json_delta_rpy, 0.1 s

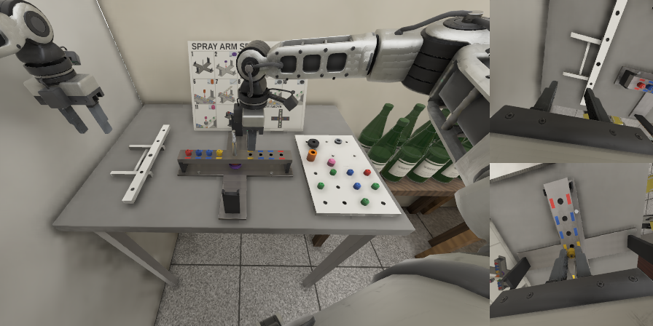R 474 -178 87, 0 1 -100, -94 35 0, 15. L 599 194 148, 0 0 -100, -35 -94 0, 52. Base. Head -20 46. Camera 115 -28 418, 65 -24 -72, -34 -94 0

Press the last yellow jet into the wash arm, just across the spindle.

{"right": {"grip": 0.00}}
